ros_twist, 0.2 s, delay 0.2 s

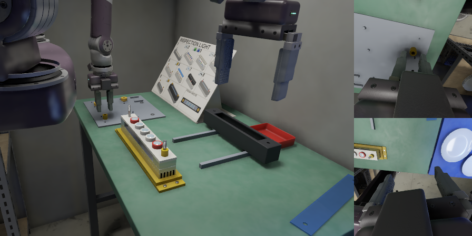R 381 -325 293, 0 0 -100, 31 -95 0, 94. L 285 288 45, 0 0 -100, -100 -3 0, 30. Base. Camera 81 -643 405, 44 81 -39, 89 -46 5

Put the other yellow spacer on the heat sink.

right_twist: {linear: {x: 0.000, y: 0.000, z: 0.000}, angular: {x: 0.00, y: 0.00, z: 0.00}}
right_gripper: {position: 0.094}
left_twist: {linear: {x: 0.001, y: -0.003, z: -0.012}, angular: {x: 0.00, y: 0.00, z: 0.00}}
left_gripper: {position: 0.030}
cmd_vel: {linear: {x: 0.000, y: 0.000}, angular: {z: 0.00}}
